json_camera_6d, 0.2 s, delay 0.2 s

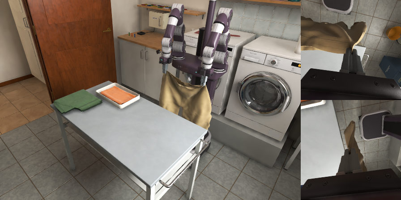R 112 -221 1563, -2 84 54, 66 -40 64, 3. L 362 -112 1390, -1 84 54, 76 36 -54, 3. Base. Camera 1727, 2 -84 -54
{"right": {"position": [0.112, -0.221, 1.563], "rotation": [-0.754, -0.363, 0.547, 0.656, -0.397, 0.642], "gripper": 0.003}, "left": {"position": [0.362, -0.112, 1.390], "rotation": [0.652, -0.404, 0.642, 0.758, 0.362, -0.542], "gripper": 0.003}, "base": [0.000, 0.000, 0.000]}

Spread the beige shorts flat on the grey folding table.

{"right": {"position": [0.112, -0.221, 1.562], "rotation": [-0.755, -0.362, 0.547, 0.655, -0.399, 0.641], "gripper": 0.000}, "left": {"position": [0.362, -0.112, 1.390], "rotation": [0.652, -0.404, 0.641, 0.758, 0.362, -0.543], "gripper": 0.005}, "base": [0.000, 0.000, 0.000]}
